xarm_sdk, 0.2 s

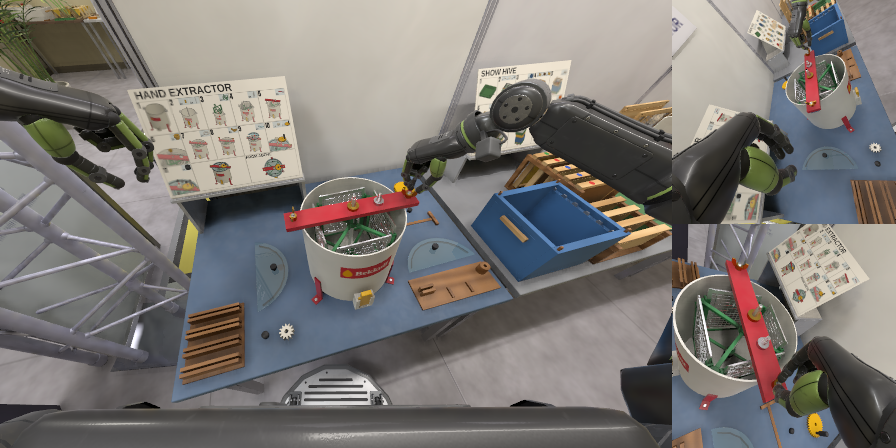R 493 -185 1054, 0 -1 -100, 51 86 -1, 0, tips 16 38 122, 16 57 123, 6 43 73, -10 40 65, -21 39 59. L 359 298 1194, 0 0 -100, -64 77 1, 15, tips 15 -32 124, 23 -62 125, 6 -62 125, -10 -40 66, -22 -39 60. Base. Camera 99 0 1396, 64 0 -77, 0 -100 0
right.set_servo_cartesian([492.8, -185.0, 1053.7, -179.3, 0.3, 149.1])
right.set_gripper_position(0)
right.move_thumb(15.7, 38.3, 122.0)
right.move_index(16.2, 57.0, 123.2)
right.move_middle(6.4, 43.2, 73.2)
right.move_ring(-9.9, 40.2, 65.2)
right.move_little(-21.4, 39.2, 58.9)
left.set_servo_cartesian([358.6, 298.2, 1193.7, 179.7, -0.1, -140.1])
left.set_gripper_position(129)
left.move_thumb(15.4, -32.2, 123.9)
left.move_index(23.1, -61.6, 125.2)
left.move_middle(6.2, -61.8, 125.2)
left.move_ring(-9.8, -40.3, 65.9)
left.move_little(-21.7, -38.6, 59.9)
base.move(0.0, 0.0, 0.0)

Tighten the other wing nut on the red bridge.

right.set_servo_cartesian([497.5, -183.4, 1052.7, -179.1, 0.2, 172.9])
right.set_gripper_position(77)
right.move_thumb(14.4, 29.9, 124.0)
right.move_index(14.9, 64.3, 125.1)
right.move_middle(6.3, 43.3, 73.7)
right.move_ring(-10.3, 40.2, 66.5)
right.move_little(-21.3, 39.2, 60.3)
left.set_servo_cartesian([358.6, 298.2, 1193.9, 179.7, 0.0, -140.2])
left.set_gripper_position(132)
left.move_thumb(15.3, -31.7, 123.8)
left.move_index(23.1, -61.7, 125.2)
left.move_middle(6.2, -62.6, 125.3)
left.move_ring(-9.8, -40.3, 65.7)
left.move_little(-21.4, -38.5, 59.2)
base.move(0.0, -0.2, 0.0)
